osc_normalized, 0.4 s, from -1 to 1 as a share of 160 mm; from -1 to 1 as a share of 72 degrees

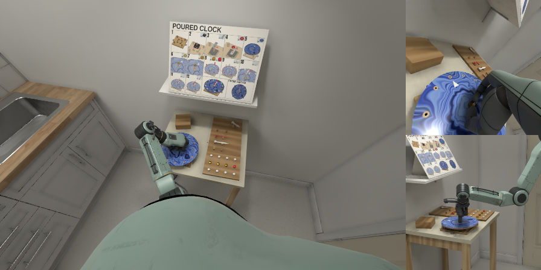R 614 -38 43, -1 -5 -100, -7 -100 5, 5, tips 22 38 128, 24 71 130, 8 53 81, -13 50 72. Base. Head -17 53. Camera 101 -22 822, 58 -18 -80, -30 -96 0

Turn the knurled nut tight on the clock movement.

[0.000, 0.000, 0.000, 0.000, 0.000, 0.000, 0.78, -0.003, -0.052, 0.008, -0.010, 0.044, 0.008, 0.000, 0.000, 0.000, 0.000, 0.000, 0.000, 0.000, 0.000, 0.000, 0.000, 0.000]
